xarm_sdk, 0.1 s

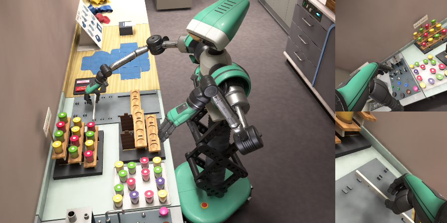R 658 -334 55, -1 -1 -100, 100 4 -1, 19, tips 15 30 124, 21 64 125, 4 64 125, -12 64 122, -28 66 109. L 345 488 466, 0 0 -100, -100 0 0, 96, tips 15 12 123, 21 -106 124, 4 -106 125, -13 -107 122, -28 -104 102. Base. Camera 564 1362 1297, -16 -76 -63, -97 23 -2
right.set_servo_cartesian([658.1, -333.5, 55.2, -179.7, 0.3, 92.3])
right.set_gripper_position(169)
right.move_thumb(14.8, 29.8, 124.0)
right.move_index(20.9, 63.9, 125.3)
right.move_middle(4.3, 63.9, 125.4)
right.move_ring(-12.3, 64.4, 121.9)
right.move_little(-28.0, 66.3, 109.2)
left.set_servo_cartesian([344.8, 487.7, 465.6, -179.9, 0.1, -90.0])
left.set_gripper_position(850)
left.move_thumb(15.0, 12.0, 123.1)
left.move_index(21.1, -105.7, 124.2)
left.move_middle(4.0, -106.2, 125.3)
left.move_ring(-12.6, -106.9, 121.5)
left.move_little(-28.2, -104.4, 102.2)
base.move(0.0, 0.0, 0.0)

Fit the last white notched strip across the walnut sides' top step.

right.set_servo_cartesian([658.6, -333.6, 53.5, -179.8, 0.4, 92.2])
right.set_gripper_position(171)
right.move_thumb(14.7, 29.6, 124.0)
right.move_index(20.8, 63.9, 125.3)
right.move_middle(3.5, 63.7, 125.0)
right.move_ring(-12.4, 64.9, 121.9)
right.move_little(-27.9, 66.2, 109.2)
left.set_servo_cartesian([344.5, 487.8, 465.6, -179.9, 0.0, -90.0])
base.move(-0.1, 0.0, 0.0)
